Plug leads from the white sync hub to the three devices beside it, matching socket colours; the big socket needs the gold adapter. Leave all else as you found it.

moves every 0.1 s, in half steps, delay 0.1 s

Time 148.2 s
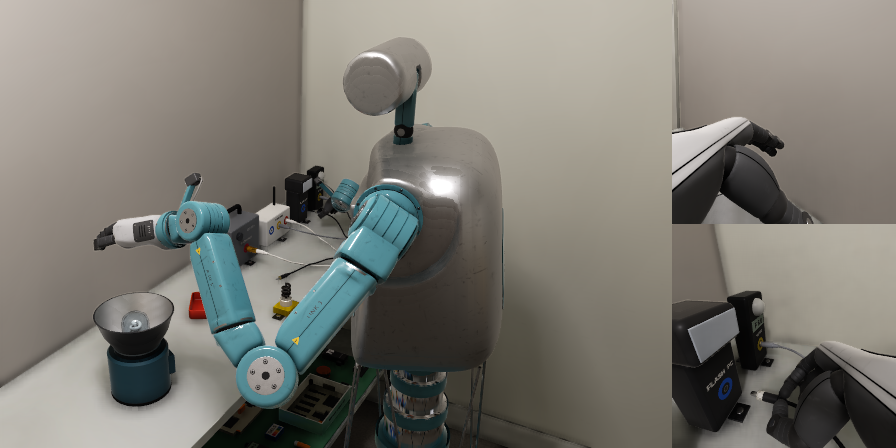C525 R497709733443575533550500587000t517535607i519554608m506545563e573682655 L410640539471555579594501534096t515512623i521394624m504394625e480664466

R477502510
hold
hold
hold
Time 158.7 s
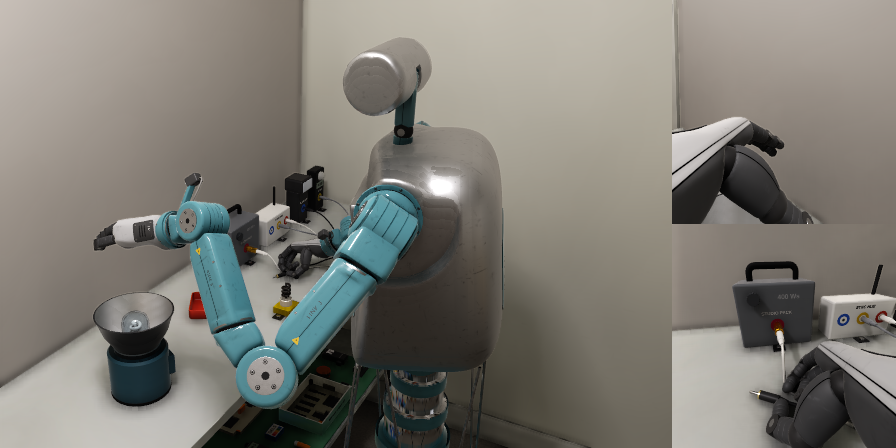C525 R473719650446574460440500580002t517536607i518563607m506544574e587678651 L410640539471555579594501534096t515512623i521394624m504394625e480664466

hold
hold
Rt500498499i500498500
Rt501505496i501492497m500500498
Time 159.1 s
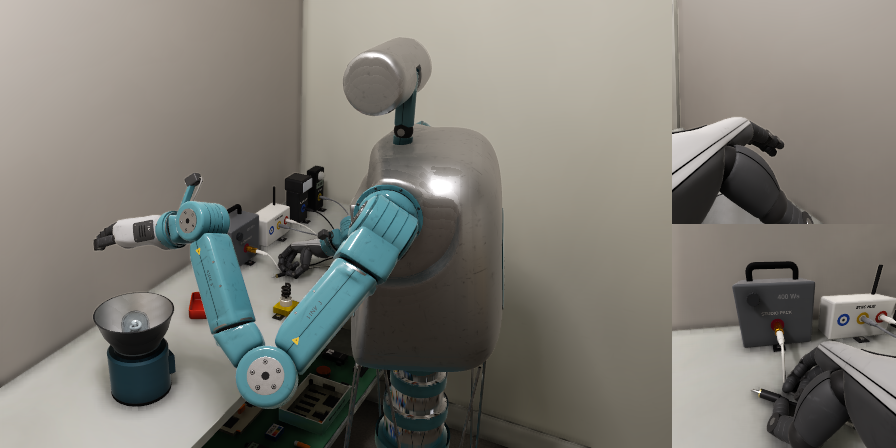C525 R473719650446574460440500580001t517537607i518563607m506544574e587678651 L410640539471555579594501534096t515512623i521394624m504394625e480664466

R501502498t502511492i502487493m500500497
Rt502515490i503484491m500500497
Rt502512493i503487494m500500497
Rm500500497
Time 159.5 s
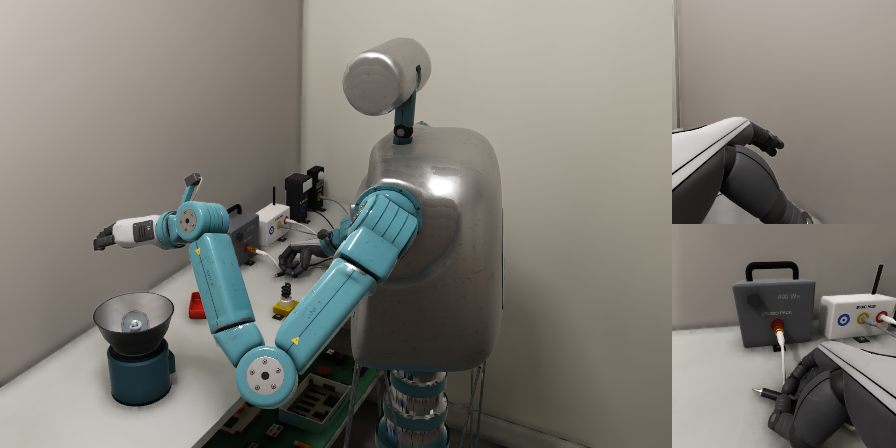C525 R473719650446574460440500580000t518540604i519559605m506544572e587678651 L409640539471555579594501534096t515512623i521394624m504394625e480664466

Rt502513493i503486493m500500497
Rt502514492i503485492m500500497
Rt502514491m500500497
hold
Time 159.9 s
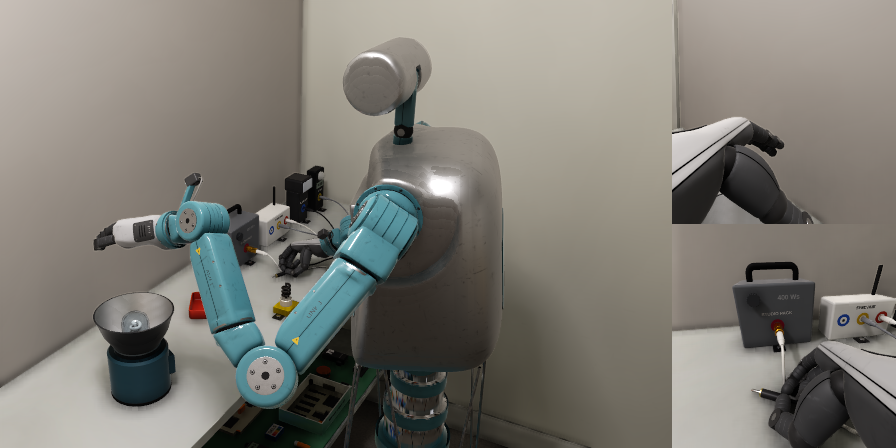C525 R473718650446574460440500580000t518541604i518559607m507544568e587678651 L410640539471555579594501534096t515512623i521394624m504394625e480664466

R501502498t502515491i503484491m500500497
R501494498
R501486498
R502472501t502516490i503483489m500501498e504488519
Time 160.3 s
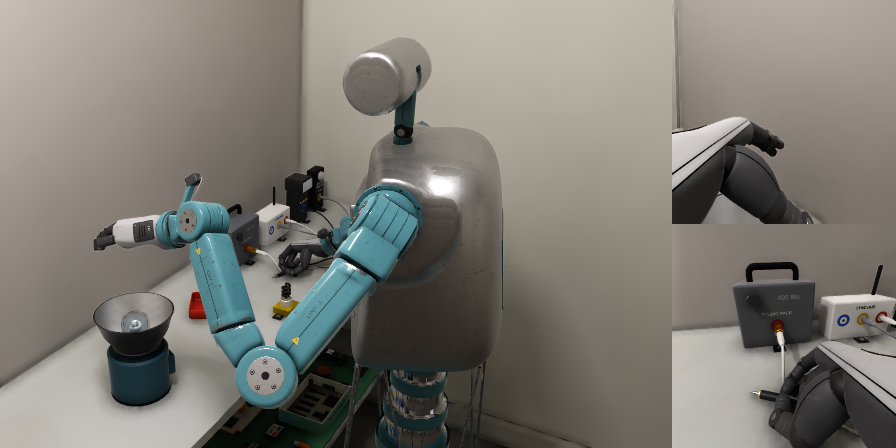C525 R473718650446574460440500580000t518541605i519558608m507544565e587678651 L410640539471555579594501534096t515512623i521394624m504394625e480664466

R503462503e506486524
R505464504e505488519
R504470501e504492512
R502480501e502494507
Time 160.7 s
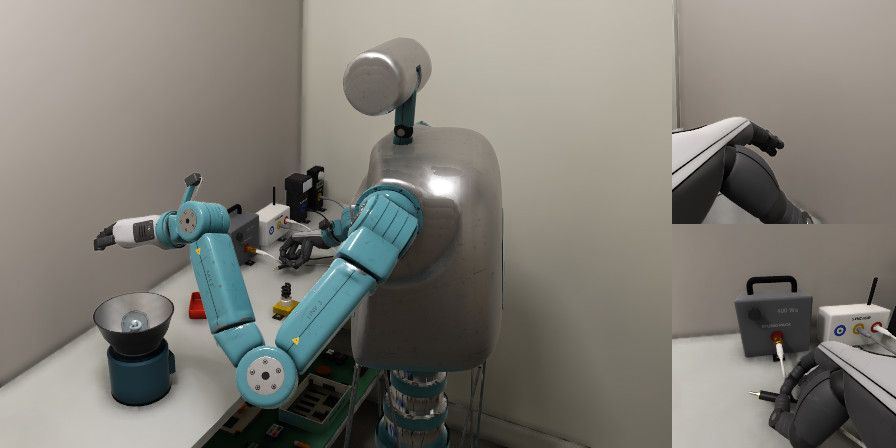C525 R474711650446574460440500580000t518541606i519558608m507545563e588675655 L410640539471555579594500534096t515512623i521394624m504394625e480664467

Re501498503
hold
hold
R513496511496500505500
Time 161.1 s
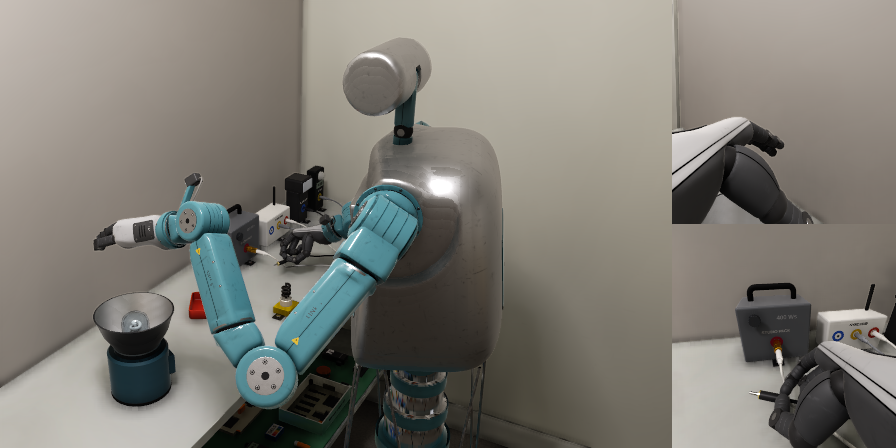C525 R474709650446574460440500580000t518541606i519558608m507545563e588675656 L410640539471555579594501534096t515512623i521394624m504394625e480664466

R529490524494504510500
R549486545490508515500
R562480563488512519500
R559474574489522517500
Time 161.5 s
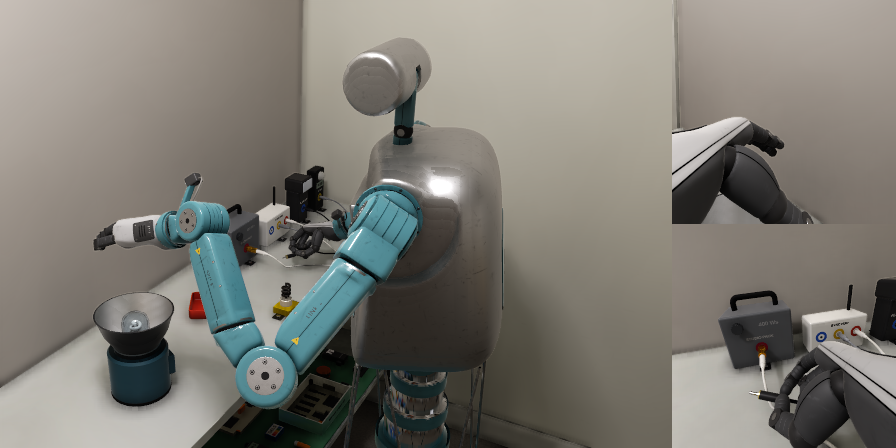C525 R481706657439567458443500582000t518541606i519558608m507545563e595669656 L410640539471555579594501534096t515512623i521394624m504394625e479664467

R549470577492530516500
R533476571495534513500
R514486557497536507500
R492498531500534496500
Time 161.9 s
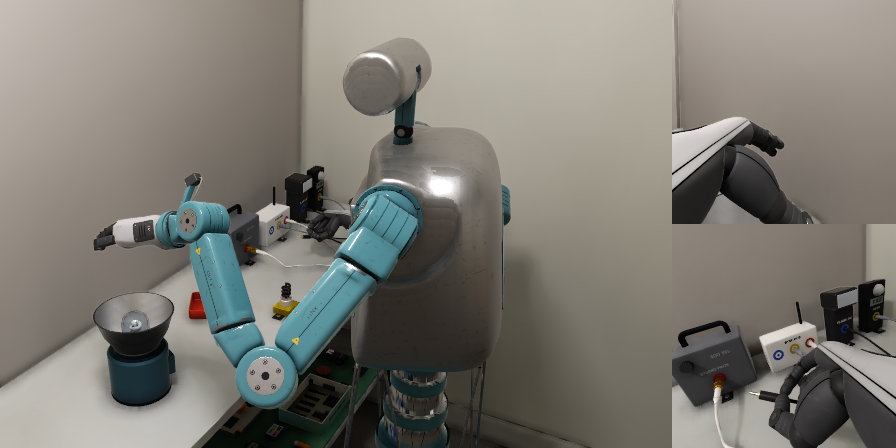C525 R490700673425558469462500593000t518541606i519558608m507545563e605663649 L410640539471555579594501534096t515512623i521394624m504394625e480664466

R474508507502532484500
R461518489504532478500e420582435
R455524484504532478500e411574446
R461520491504532480500e415558465
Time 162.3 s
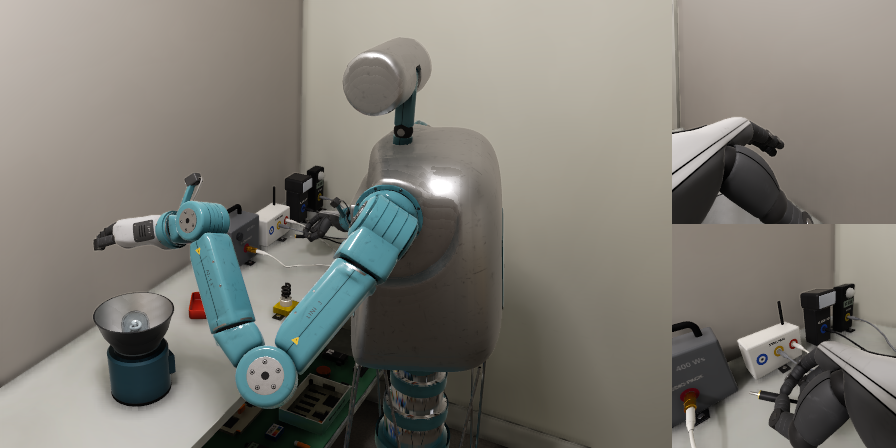C525 R484703675426566488485501599000t518541606i519558608m507545563e595678635 L410640539471555579594501534096t515512623i521394624m504394625e479664467

R470516501501534486500e426542482
R479512511501536492500e438528493
R485510518501538496500e449520504
R491506524500538500500e453516516
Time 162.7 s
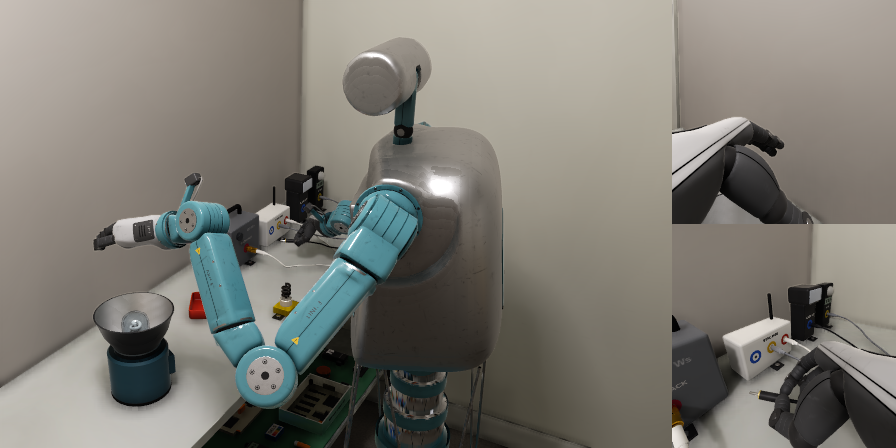C525 R478707677432573507511500599000t518541606i519558608m507545563e579687630 L410640539471555579594501534096t515512623i521394624m504394625e480664467

R494504532500538500500e456514526
R495504535500538500500e453510533
R495504535500538500500e451506537
R495504530500536500500e451504532
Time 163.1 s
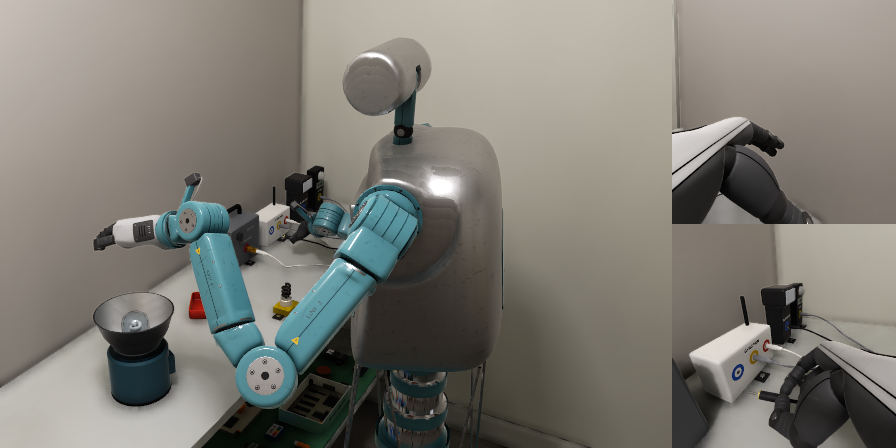C525 R477708684436572526538500592000t518541606i519558608m507545563e569690634 L410640539471555579594501534096t515512623i521394624m504394625e480664467

R492504527500530500500e453504527
R482506523500518500500e458504520
R477508521
R482504512
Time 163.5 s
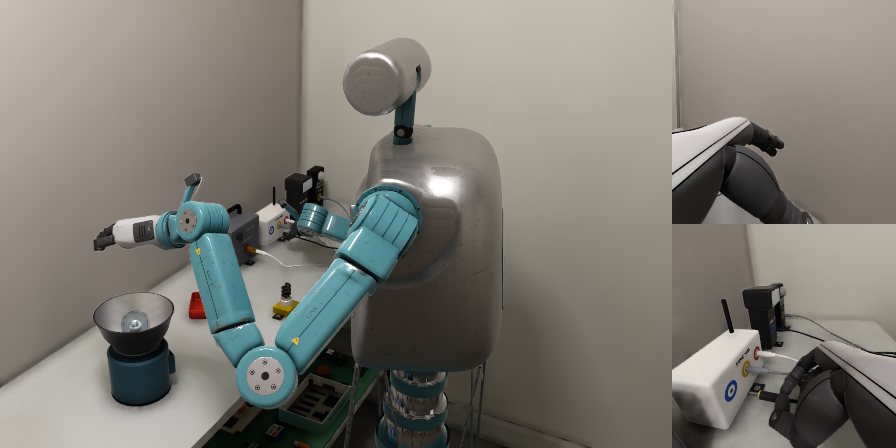C525 R474709690442572537554500584000t518541606i519558608m507545563e559691640 L410640539471555579594501534096t515512623i521394624m504394625e480664467

hold
R500500500
hold
hold
R495500502502496501500
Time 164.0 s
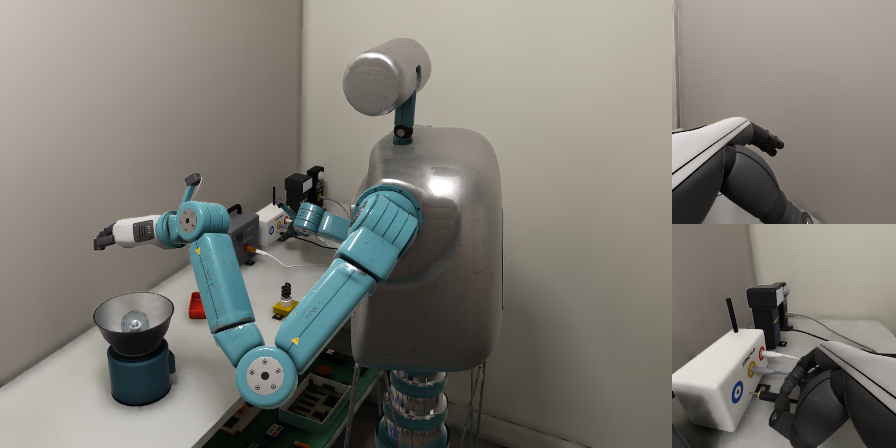C525 R473709691442572537554500584000t518541606i519558608m507545563e557691641 L410640539471555579594501534096t515512623i521394624m504394625e479664466

R490500505503492503500
R487500506503492503500
R489500506502494501500
R489500506
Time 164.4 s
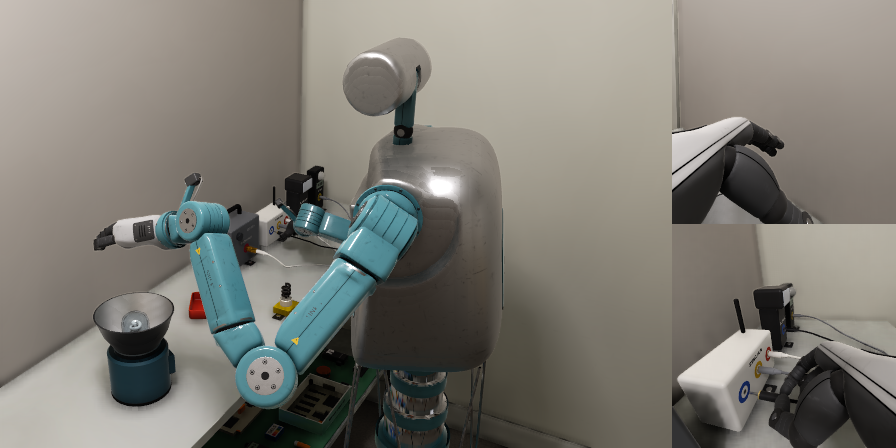C525 R470709692439571536550500586000t518541606i519558608m507545563e557691642 L410640539471555579594501534096t515512623i521394624m504394625e479664466

R490500505
R492500503
hold
hold
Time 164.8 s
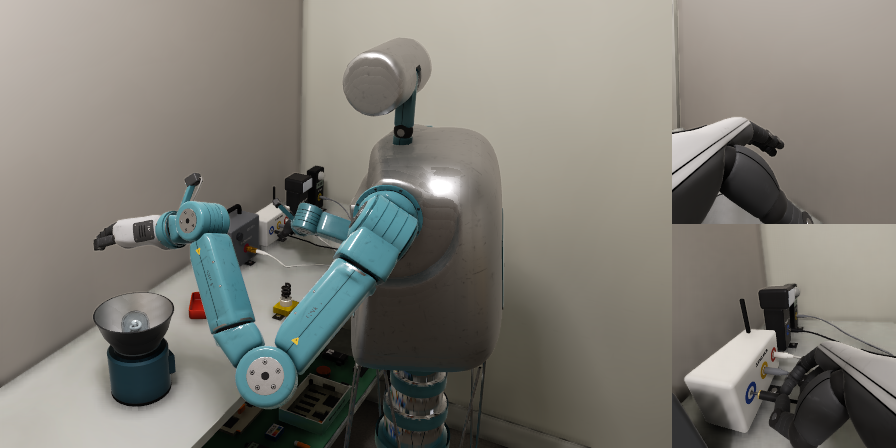C525 R469709693439571535550499587000t518541606i519558608m507545563e556691643 L410640539471555579594501534096t515512623i521394624m504394625e479664466

hold
R493500502
R485498505
R481498505
R481498505
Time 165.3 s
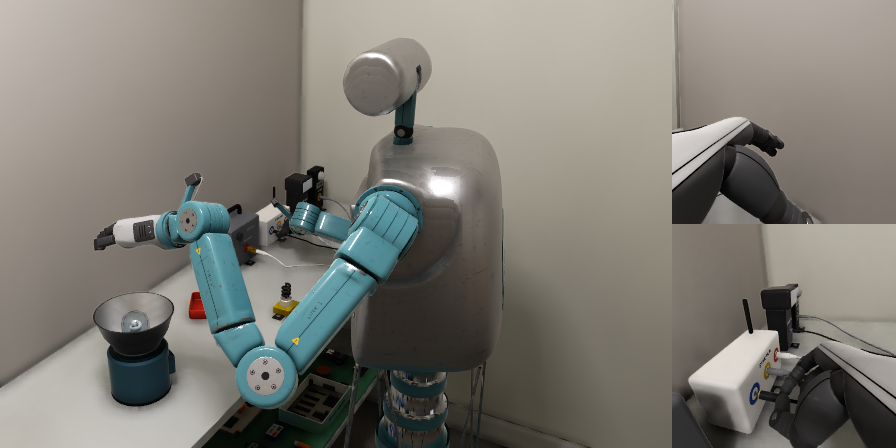C525 R467709693439571535550499587000t518541606i519558608m507545563e555691643 L410640539471555579594501534096t515512623i521394624m504394625e479664467

R478500507
R482502508t503514491i502487493
R487504506
Rt500498502i499501502m500499511
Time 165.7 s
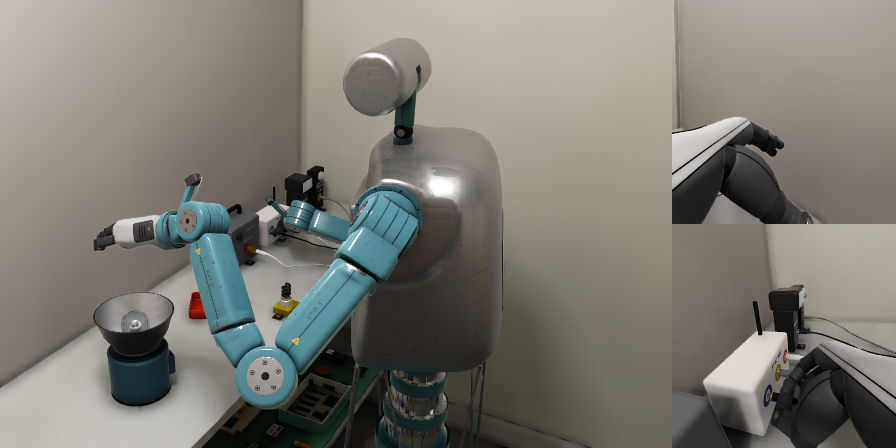C525 R463708694439571536550499587000t517544604i520554605m507545563e551691643 L410640539471555579594501534096t515512623i521394624m504394625e479664466

Rt500499502i499498502
hold
Rt501494501i499504502m500500502
R503508499t501489501i499512501m500500501
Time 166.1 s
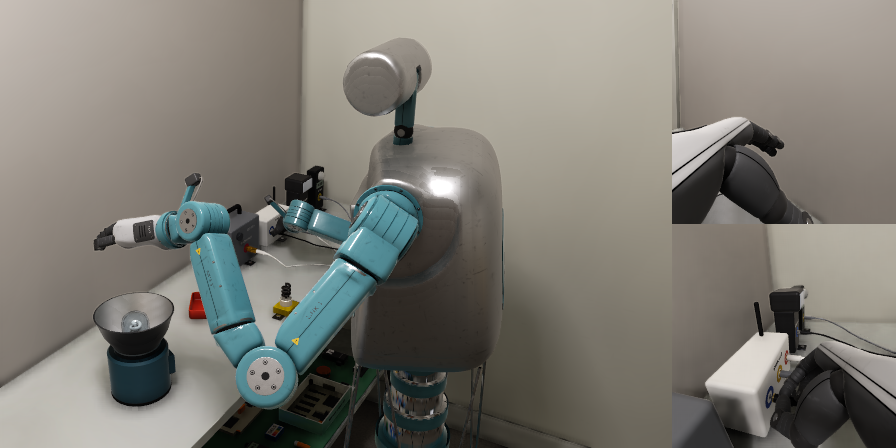C525 R463708694439570536550499587000t517542607i519553607m507544573e550691644 L410640539471555579594501534096t515512623i521394624m504394625e479664467

R508508497t501488501i498516501
R510506497498498499500t500491501i498516502
R511504500497496497500t500496500i498512502e513496511
R513498501497494492500t500499499i500501500
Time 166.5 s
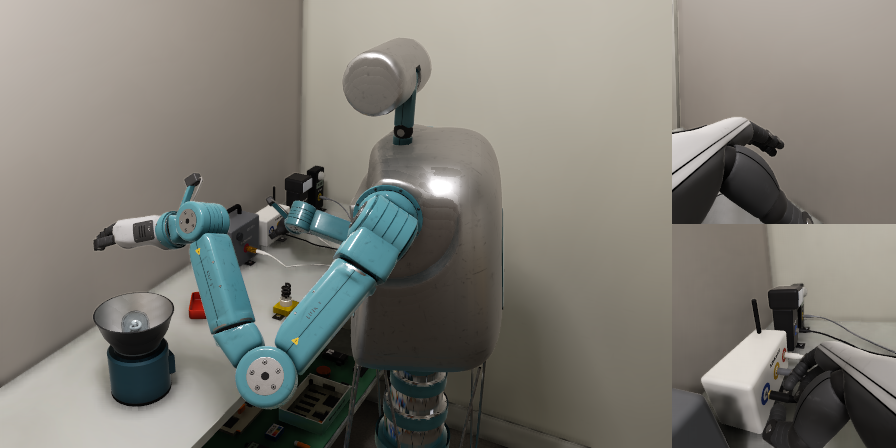C525 R464709694439571534549500587012t518530608i517569608m507543574e551691643 L410640539471555579594501534096t515512623i521394624m504394625e479664466

R514496501494492489500i500496500
R514498501495494492500i501494500
R511498500496496494500i500496500
hold
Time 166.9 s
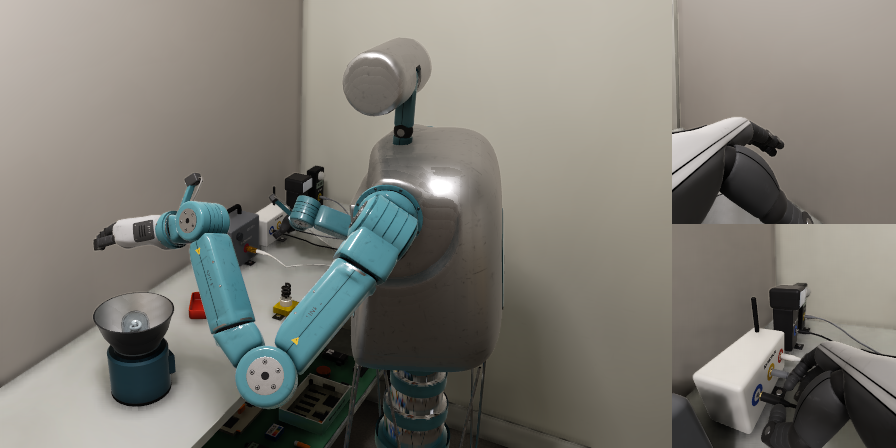C525 R467708694442576529545500589011t518529606i518566608m507543574e554690646 L410640539471555579594501534096t515512623i521394624m504394625e479664466

hold
R500500500500498500500
hold
hold
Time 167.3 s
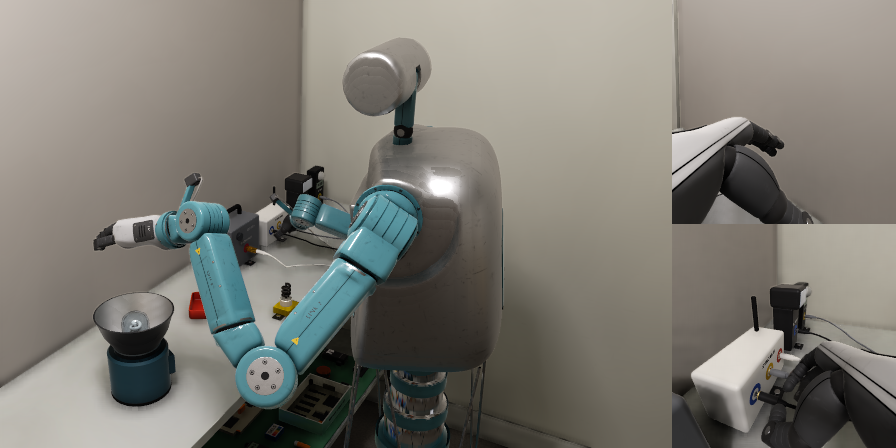C525 R468708694442577528543500590010t518529606i517565608m507543574e555690647 L410640539471555579594501534096t515512623i521394624m504394625e479664467

R500506500
R500512500
R500514500
R500512500
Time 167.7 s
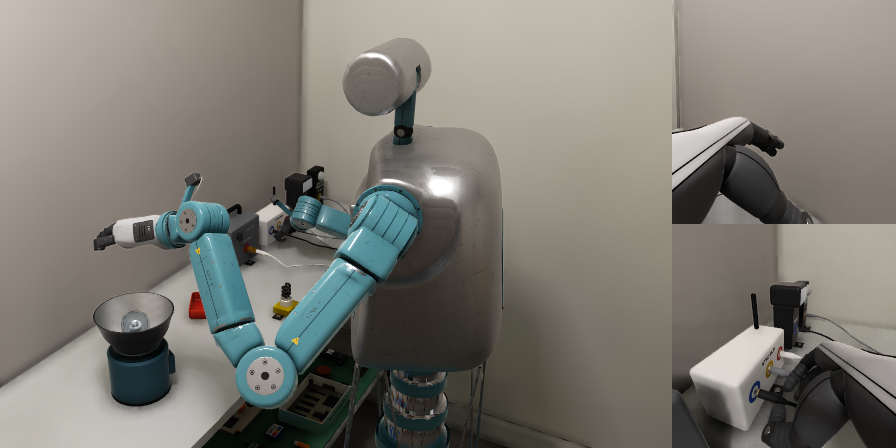C525 R468709694442577528543500590010t518529606i517565608m507543574e555690646 L410640539471555579594501534096t515512623i521394624m504394625e479664467

hold
R499506502
Rm499500501
hold
Rt500501500i500498500
Rt500504500i501496500
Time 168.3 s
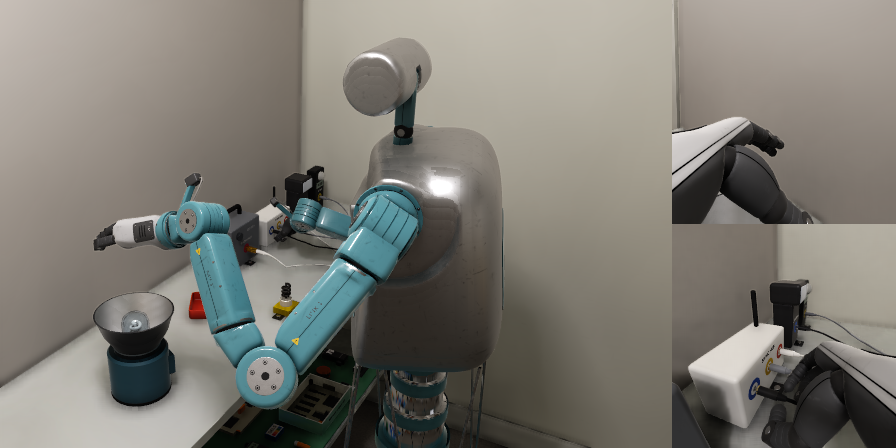C525 R468710694442577528543500590010t518529606i518564607m506543574e555690646 L410640539471555579594501534096t515512623i521394624m504394625e480664466

Rt500505500i501496500
Ri501495500
Ri500495500
Ri500495500
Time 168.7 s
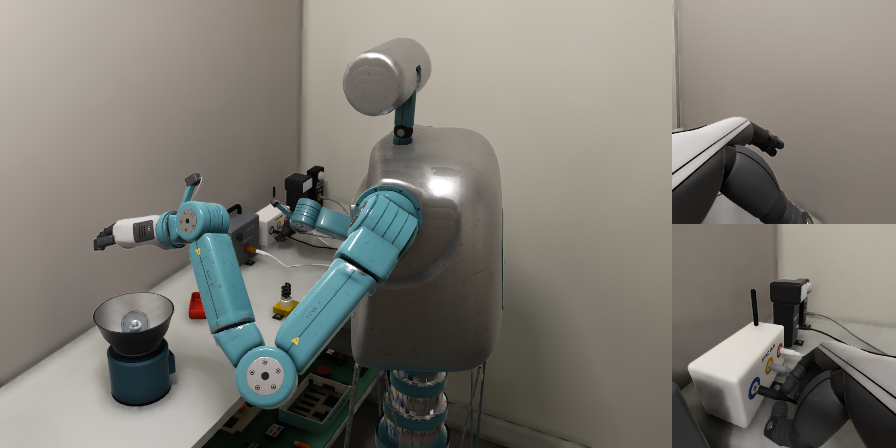C525 R468711694442577528543500590003t518534607i519560608m506543574e555690646 L410640539471555579594501534096t515512623i521394624m504394625e479664467

Rt500502500i500495500
Rt500502500i501495500
Rt500503500i501495500
Rt500503500i500500499
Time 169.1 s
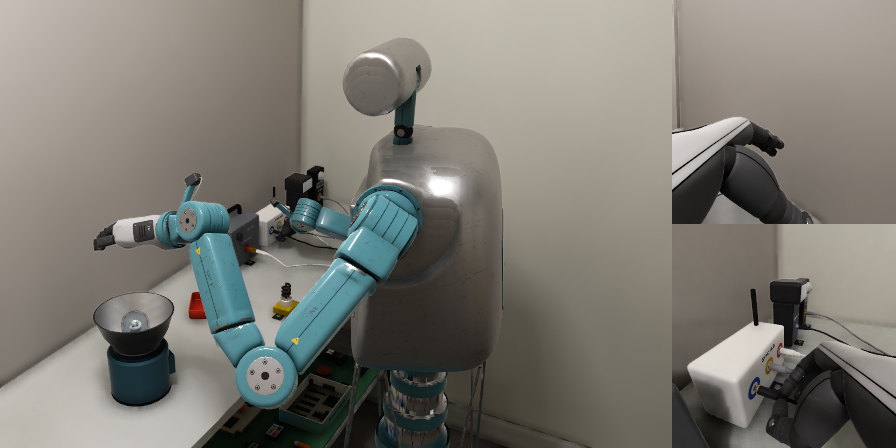C525 R468711694442577528543500590000t518536607i519555608m506543574e555690646 L410640539471555579594501534096t515512623i521394624m504394625e479664467

Rt500503498i500496498m501500500
Rt501510493i502489493m501500497
R500500500t502516489i504483489
Rt502517489i504483488m500500497
Rm500500497
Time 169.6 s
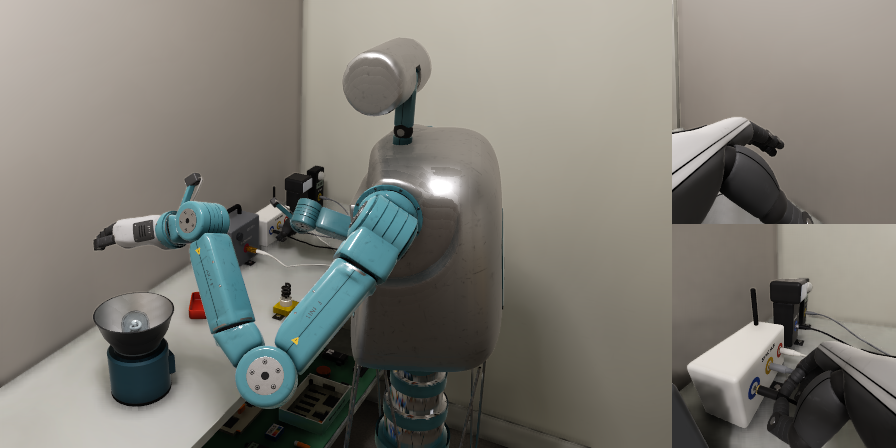C525 R468711694442577528543500590000t518537606i519553608m507543571e555690646 L410640539471555579594501534096t515512623i521394624m504394625e479664467

Rt502517489m500500497
Rm500500497
Rm500500497
hold
Rm500500497
hold
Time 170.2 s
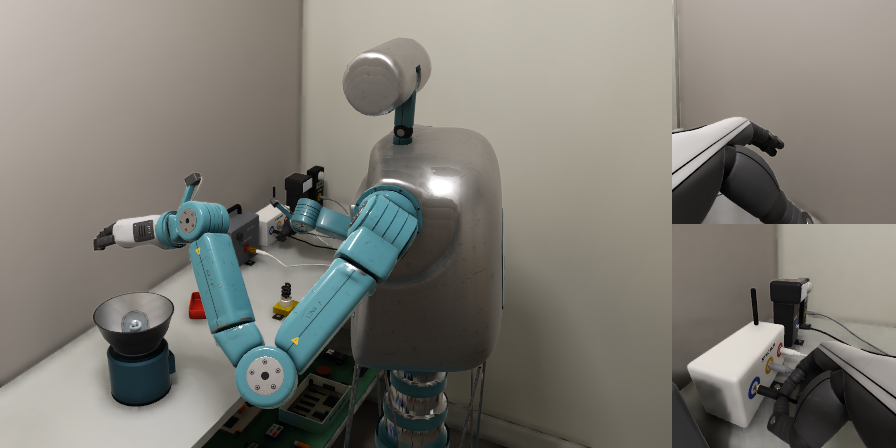C525 R468711694442577528543500590000t518538606i519553607m507544567e555690646 L410640539471555579594501534096t515512623i521394624m504394625e479664466

Rm500500497
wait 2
Ri504483489m500501499
R498496499
R493496502
R488496504
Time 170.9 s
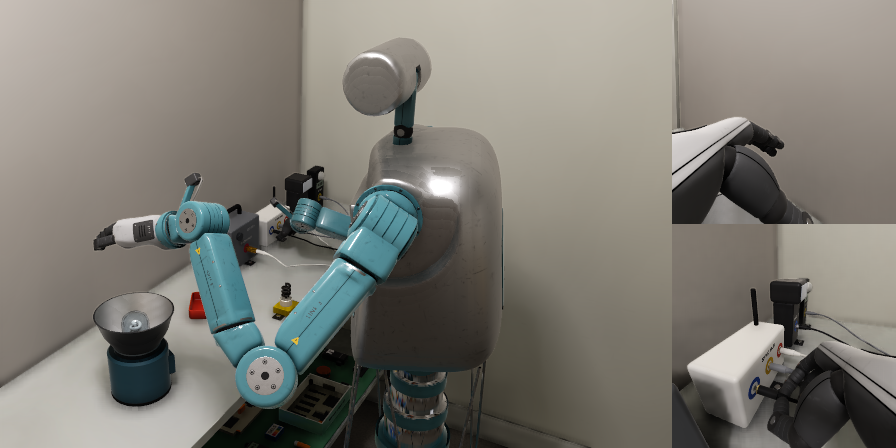C525 R468711694442577528543500590000t518538606i519553608m507544563e555690646 L410640539471555579594501534096t515512623i521394624m504394625e479664467

R485496505
R483496504
R481496504
R481494505
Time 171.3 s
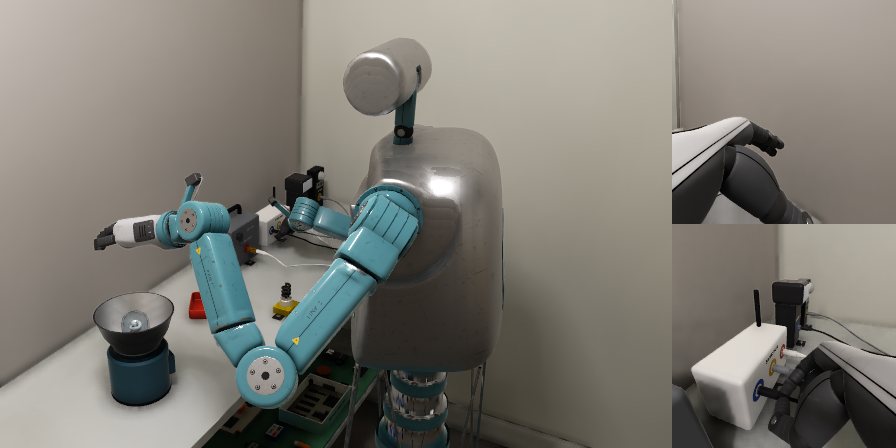C525 R467711694443577528544500590000t517538605i519553608m507545563e553690646 L410640539471555579594501534096t515512623i521394624m504394625e479664467

R481494505
hold
hold
R489496502t503515492i503485490m500500501
R495498502t502505498i501496496m500499505
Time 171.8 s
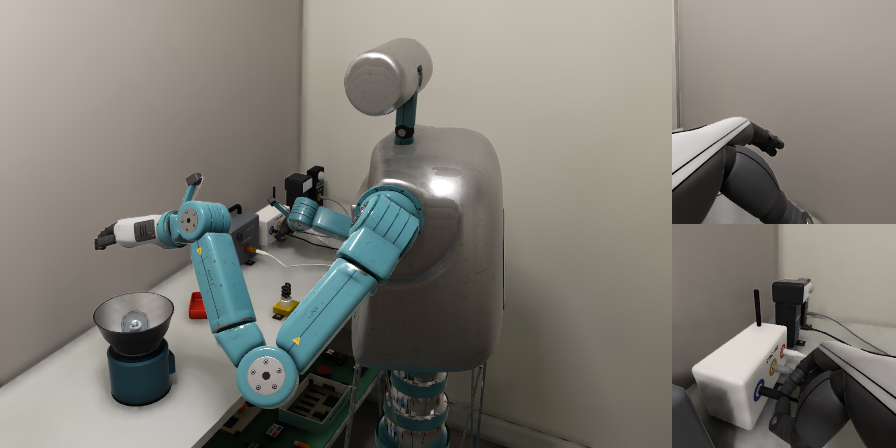C525 R466711694443577528544500590000t517538605i519553607m507545563e553690646 L410640539471555579594501534096t515512623i521394624m504394625e479664467

R499498502t501495501i499508499m499499506
R500500500t501491501i499512500m499499510
R502502501501500498500t500490502i498512501m499500509
Rm500501507
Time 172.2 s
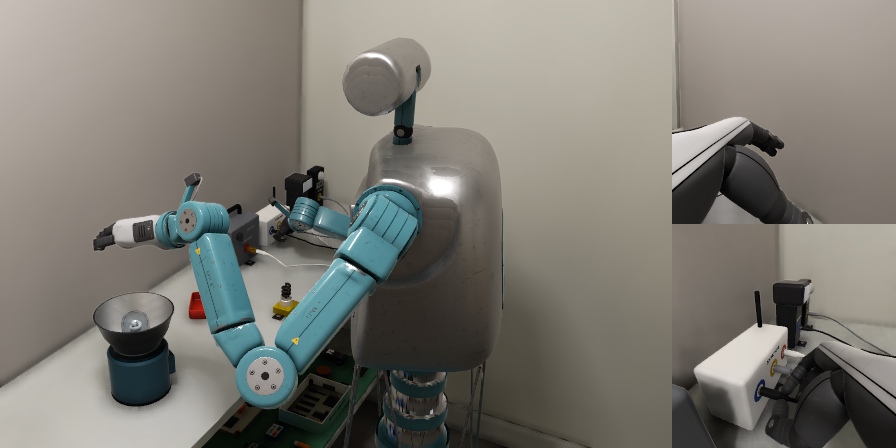C525 R466710694442576528543500590004t518533606i518561606m506543571e554690646 L409640539471555579594501534096t515512623i521394624m504394625e479664466

Rt500498500i499506501m500501505
Ri499505501
hold
hold
R507488503t500497500i499508501m500501501e505496510
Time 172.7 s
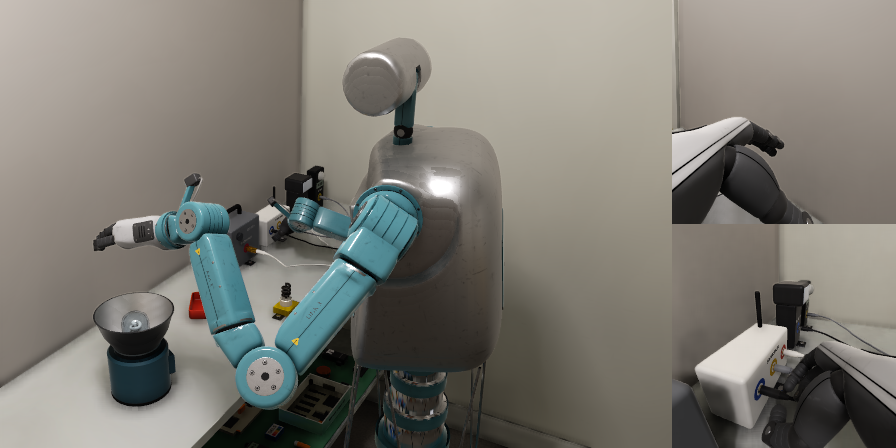C525 R466710694442577528544499590010t518529606i518564607m506543576e553690646 L410640539471555579594500534096t515512623i521394624m504394625e480664466

R513470501t499491501i498514501e508494512
R524448492t498487502i497520501m500501500e512496509
R533430483t497485509i498516509m500500498e513498505
R536414480t498488509i500506508e507496509
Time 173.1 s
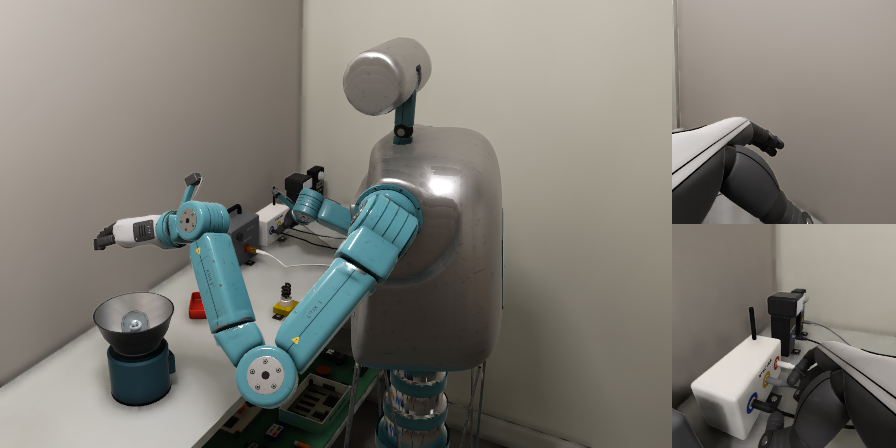C525 R470702693443577528544500590029t516519608i515581609m506544576e555689647 L410640540471555579594501534096t515512623i521394624m504394625e480664467

R538406480i500501508e499494514
R537404482i500499503e481500504
R532408484t500498502e459510480
R522428487e452512469
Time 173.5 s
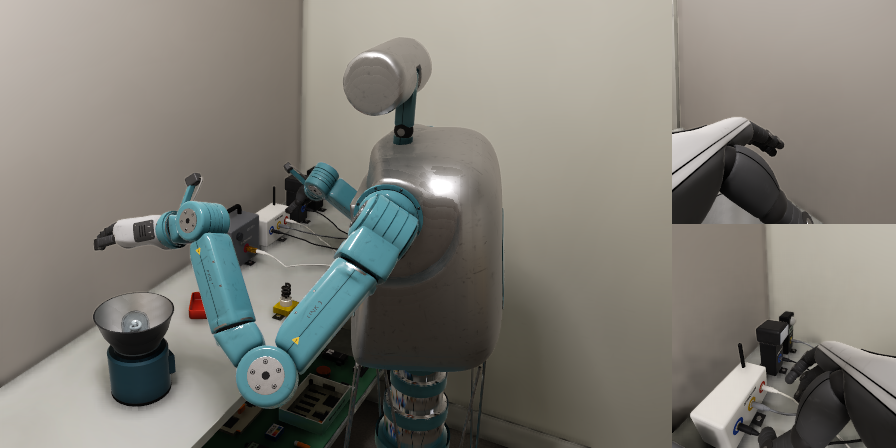C525 R478682689442577528544500590040t515509616i515585618m506544575e555689649 L410640539471555579594501534096t515512623i521394624m504394625e480664466

R514454492e459508473
R508478497e478504485
hold
hold
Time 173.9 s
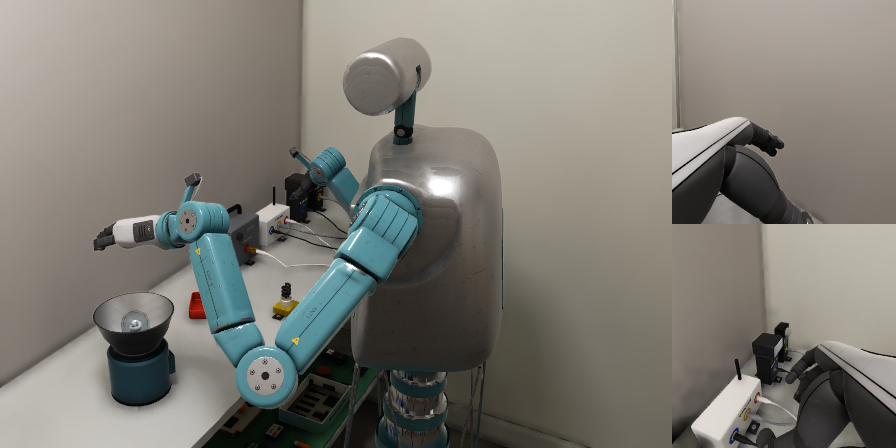C525 R481674688443577528544500590041t515508618i515586618m506544575e547691644 L410640539471555579594501534096t515512623i521394624m504394625e480664467

hold
hold
hold
R497500501
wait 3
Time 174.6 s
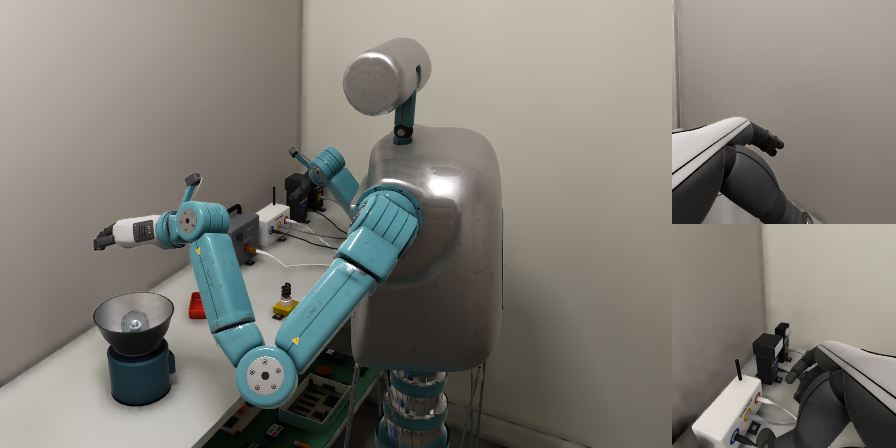C525 R480674688443577528544500590042t515508618i515586618m506544575e546691644 L410640539471555579594501534096t515512623i521394624m504394625e480664467

hold
hold
hold
hold
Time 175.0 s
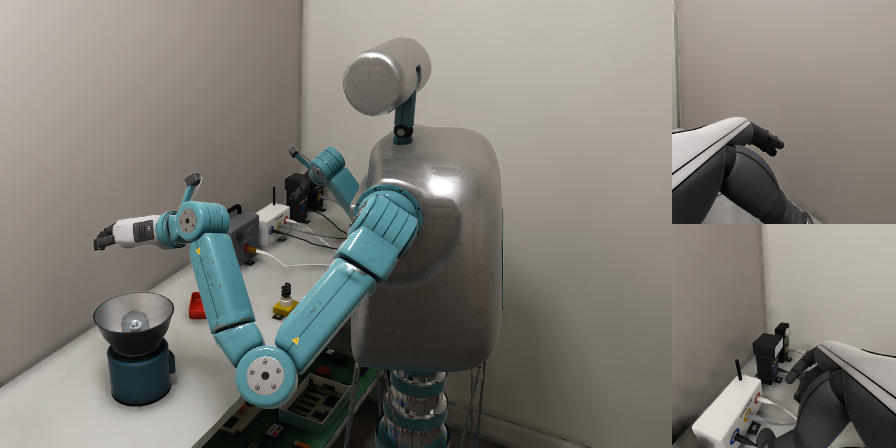C525 R480674688443577528544500590042t515508618i515586618m506544575e546691644 L410640539471555579594501534096t515512623i521394624m504394625e480664467

hold
hold
hold
hold
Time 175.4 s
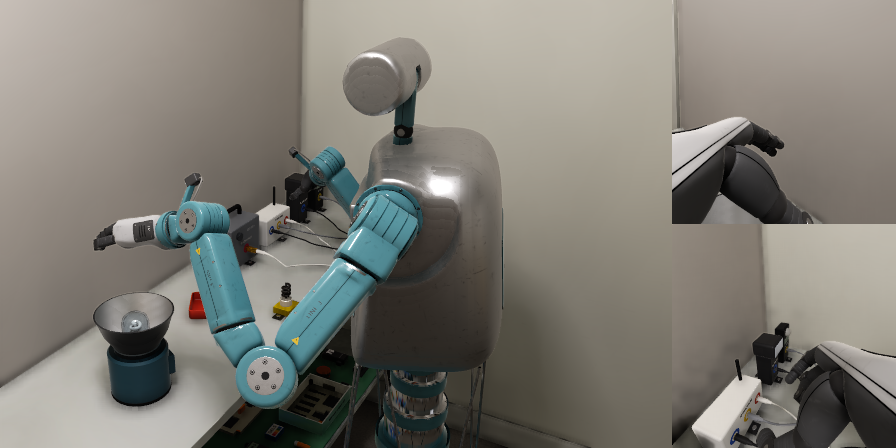C525 R480674688443577528544500590042t515508618i515586618m506544575e546691644 L410640539471555579594501534096t515512623i521394624m504394625e480664467

done
